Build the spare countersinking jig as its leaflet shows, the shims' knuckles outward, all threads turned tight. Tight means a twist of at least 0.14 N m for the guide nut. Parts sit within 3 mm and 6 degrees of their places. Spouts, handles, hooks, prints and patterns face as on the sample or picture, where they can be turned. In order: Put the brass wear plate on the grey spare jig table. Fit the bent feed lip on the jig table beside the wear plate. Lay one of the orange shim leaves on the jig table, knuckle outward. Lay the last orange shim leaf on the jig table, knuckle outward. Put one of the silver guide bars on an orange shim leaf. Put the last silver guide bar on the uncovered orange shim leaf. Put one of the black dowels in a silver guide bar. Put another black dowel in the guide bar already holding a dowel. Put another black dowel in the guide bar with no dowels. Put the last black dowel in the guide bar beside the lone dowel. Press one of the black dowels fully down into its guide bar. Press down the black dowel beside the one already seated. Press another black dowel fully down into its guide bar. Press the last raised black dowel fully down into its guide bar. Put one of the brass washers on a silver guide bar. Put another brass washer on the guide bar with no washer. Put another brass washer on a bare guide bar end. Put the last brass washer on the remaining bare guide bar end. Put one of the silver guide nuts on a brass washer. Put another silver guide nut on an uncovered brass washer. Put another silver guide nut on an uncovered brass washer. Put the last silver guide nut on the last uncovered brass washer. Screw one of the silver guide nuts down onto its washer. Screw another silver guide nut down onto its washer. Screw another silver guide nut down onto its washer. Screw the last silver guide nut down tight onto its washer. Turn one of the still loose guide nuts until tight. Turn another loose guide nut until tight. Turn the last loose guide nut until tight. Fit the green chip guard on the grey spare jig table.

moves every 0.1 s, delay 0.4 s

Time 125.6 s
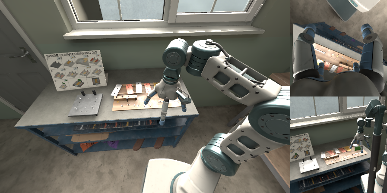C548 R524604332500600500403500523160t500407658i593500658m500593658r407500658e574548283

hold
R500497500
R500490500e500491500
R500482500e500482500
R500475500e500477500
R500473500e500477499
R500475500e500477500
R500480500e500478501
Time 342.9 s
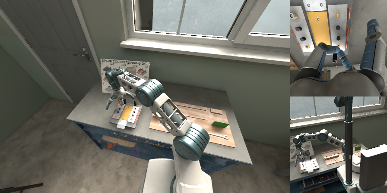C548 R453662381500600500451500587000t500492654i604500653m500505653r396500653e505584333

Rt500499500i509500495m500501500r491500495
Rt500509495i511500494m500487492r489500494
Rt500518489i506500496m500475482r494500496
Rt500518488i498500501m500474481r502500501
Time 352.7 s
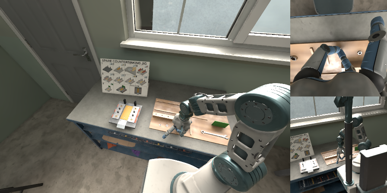C548 R555673333500600500453500588000t500494656i612500647m500507657r388500648e574552291

R469485515i495500503r506500503
R458488520i496500502
R452490523i497500502
R450491524
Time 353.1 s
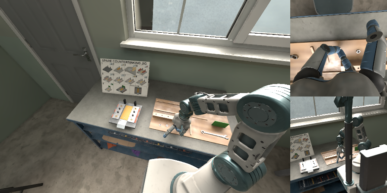C548 R553669334500600500453500588000t500494656i603500653m500507657r398500653e574551290

R449491524500501500500e476513521
R449490524
R450490523
R449491524500500501500
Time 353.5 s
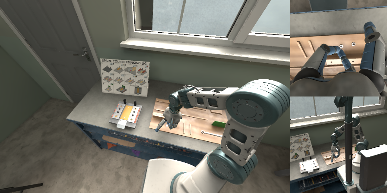C548 R538665341500600500453500588000t500494656i599500655m500507657r402500656e567552296

R449492524
R450490524
R449490524501501501500
R449491524
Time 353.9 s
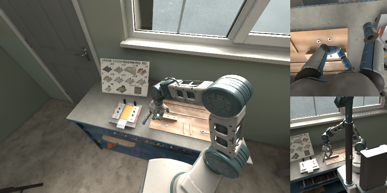C547 R516660352501600500454500589000t500494656i598500656m500507657r402500656e555557305

R449491524
R449492524e461520522
R449494524e460524522
R450497524
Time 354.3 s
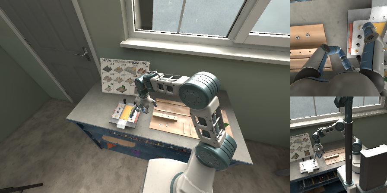C548 R492656363500600500455500589000t500494656i598500656m500507657r402500656e537563317

R450501523501501500500
R456509520
R466516516
R480519510
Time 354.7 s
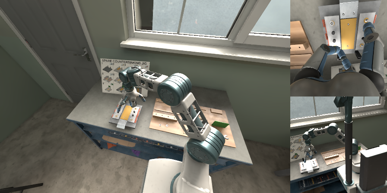C548 R473653372500600499455501589000t500494656i598500656m500507657r402500656e525570325

R492517505
R498510502
R500503500500500501500
hold
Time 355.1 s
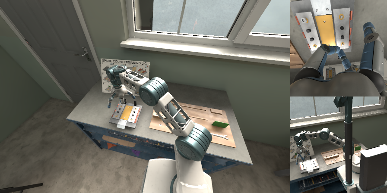C548 R455657380501600499455501590000t500494656i598500656m500507657r402500656e507581332

hold
hold
hold
hold
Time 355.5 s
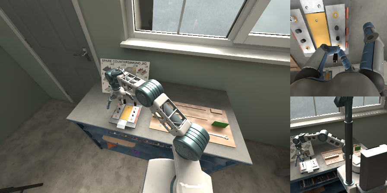C548 R452662381500600500455500590000t500494656i598500656m500507657r402500656e505584333

R501501500
R501503500
R500505500
R500505500
R500505500
R501505499
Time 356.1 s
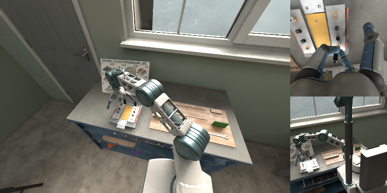C548 R453662381500600500456500590000t500494656i598500656m500507657r402500656e505584333

hold
hold
R500500500
hold
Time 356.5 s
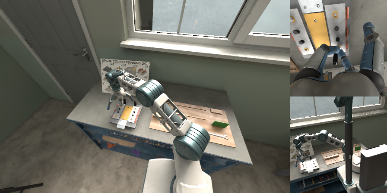C548 R452664381500600500455500590000t500494656i598500656m500507657r402500656e505585334

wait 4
Rt500519488i502500499m500472480r498500499
Rt500509494i512500493m500485490r487500493
Rt500497499i521500487m500501498r479500487
Rt500493501m500507501r480500487
Ri514500490r486500490
Ri510500492r490500492
Rm500502501
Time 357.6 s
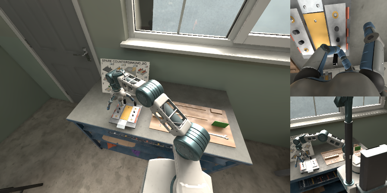C548 R453664381500600500456500590000t500494656i600500655m500507657r400500655e505585334

hold
hold
R502491499
R505482497500499500500
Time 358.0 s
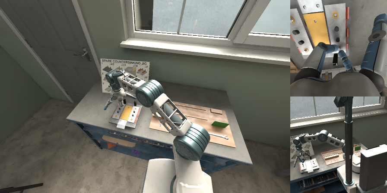C548 R453664381500600500455500590006t500487657i620500642m500513657r379500641e505585334

R518479492500498500500
R531482486500496500500
R543487481500495500500
R550493478500494500500
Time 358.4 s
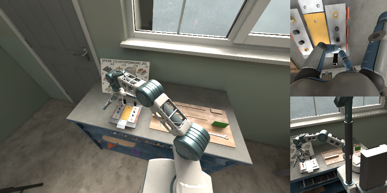C548 R453663381500600500455500590007t500487657i624500638m500513658r376500638e505584333

R552498476499494500500
R553499476499494500500
R552500476499493499500
R552501476500492499500
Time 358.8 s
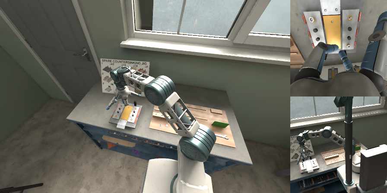C548 R467656375499600500450499587007t500487657i624500638m500513658r376500638e522572326

R552501477500493499500
R553500477499493500500e541488475
R553500476499493500500
R553501476499493499500
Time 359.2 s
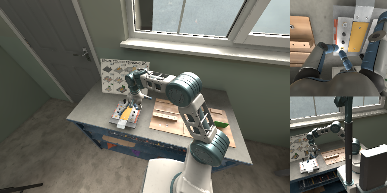C548 R489655364500600500441499581007t500487657i624500638m500513658r376500638e540562316

R551501476499494499500
R550502477499494500500
R547503479500495500500
R540505482500496499500
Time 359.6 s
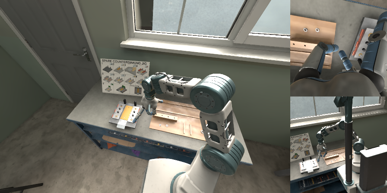C548 R509656356499600501434499575007t500487657i624500638m500513658r376500638e552558307

R528508488499497499500
R516510493
R507507497
hold
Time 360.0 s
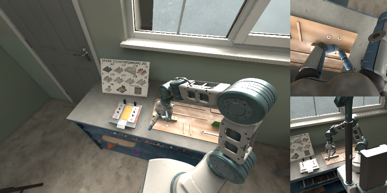C548 R530657346499600501428499569007t500487657i624500638m500513658r376500638e566553296

hold
hold
hold
hold
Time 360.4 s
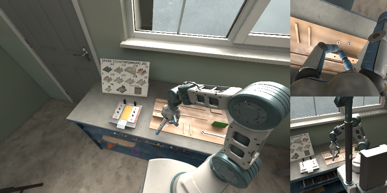C548 R539660342500600500426500567007t500487657i624500638m500513658r376500638e570552293

hold
R501507500
R501515500
R500520501
R500521501500499500500
R500520500
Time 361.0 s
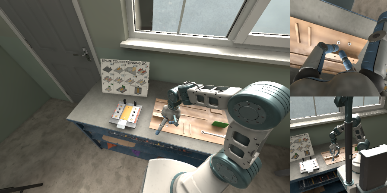C548 R539661342500600500426500567007t500487657i624500638m500513658r376500638e569553293

R500517499
R500513500
R500508500
R500504500
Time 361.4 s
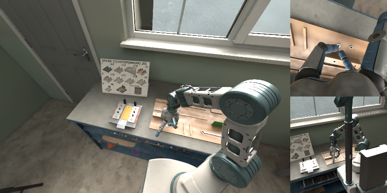C548 R539670342500600500425500566007t500487657i624500638m500513658r376500638e567555298

hold
hold
Rt500505500m500495500
hold
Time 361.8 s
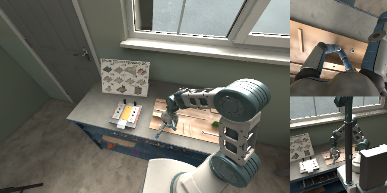C548 R539674342500600500425500566007t500487657i624500638m500513658r376500638e565556300

Rt500505500m500495500
Rt500502500m500498499
Rt500506496i498500501m500489494r501500501
Rt500507496i497500503m500488494r503500503
Rt500507496i495500504m500488494r504500504
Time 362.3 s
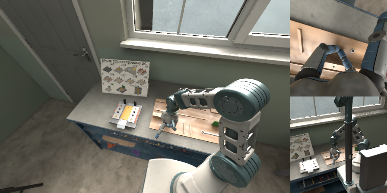C548 R539674342500600500425500566001t500491658i624500638m500510658r376500638e565556300

Rt500507496i493500505m500488493r505500504
Rt500508496i494500505m500487493r504500503
Rt500509495i494500505m500486492r503500503
Rt500510495m500485491r506500504
R500500500t500511494i494500504m500484490r507500505
R500495500i497500502m500483489r504500503
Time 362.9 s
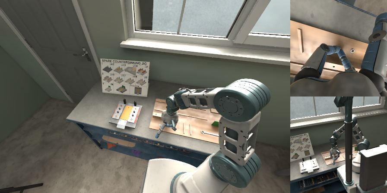C548 R539674342500600500425500566000t500493657i619500642m500507657r380500641e565556300

R500490500t500512493i497500502m500482488r506500504
R500487500i496500502m500481488r505500503
R500488500t500513492i496500503m500480487
R500493500t500514492i496500503m500479486r504500502
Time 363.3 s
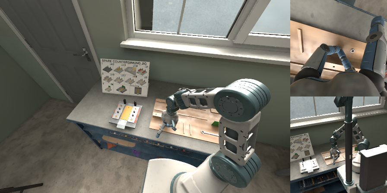C548 R539674342500600500425500566000t500493657i613500647m500507657r386500646e565556300

Rt500515491i497500502m500478485r503500502
Ri498500501m500477484r503500502
Rt500516490i499500500m500475483r503500502
Rt500510494i494500503m500483489r508500504
